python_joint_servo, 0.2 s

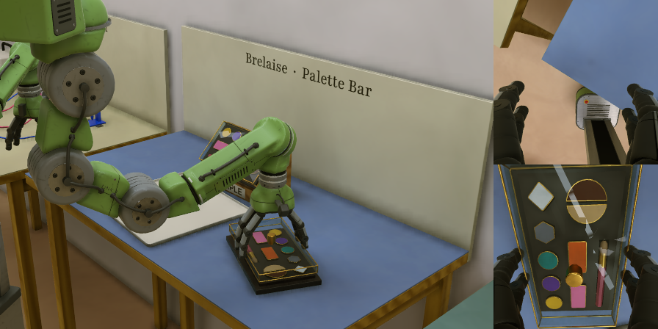R joints 47 -14 59 69 120 149 -51, 352 -488 44, 0 1 -100, -54 84 0, 126, tips 19 -73 146, 18 69 147, -18 69 147, -18 -73 146. L joints 5 12 63 34 54 -140 139, 587 243 107, 0 0 -100, 0 -100 0, 126, tips 18 74 147, 18 -74 147, -18 -74 147, -18 74 147. Torso joints 762. Base. Camera -905 -784 772, 89 25 -38, 27 -96 1
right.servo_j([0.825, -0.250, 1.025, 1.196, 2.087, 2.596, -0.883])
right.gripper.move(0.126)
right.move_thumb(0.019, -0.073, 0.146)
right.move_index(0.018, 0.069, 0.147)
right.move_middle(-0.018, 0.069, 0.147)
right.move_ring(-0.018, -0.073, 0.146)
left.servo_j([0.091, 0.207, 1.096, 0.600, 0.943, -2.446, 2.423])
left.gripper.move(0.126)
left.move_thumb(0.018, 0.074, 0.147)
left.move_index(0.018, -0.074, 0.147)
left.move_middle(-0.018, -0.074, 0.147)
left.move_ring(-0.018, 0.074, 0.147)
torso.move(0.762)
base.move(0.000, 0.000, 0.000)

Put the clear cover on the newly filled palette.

right.servo_j([0.824, -0.247, 0.999, 1.211, 2.100, 2.578, -0.859])
right.gripper.move(0.112)
right.move_thumb(0.019, -0.059, 0.150)
right.move_index(0.018, 0.046, 0.151)
right.move_middle(-0.018, 0.045, 0.151)
right.move_ring(-0.018, -0.040, 0.152)
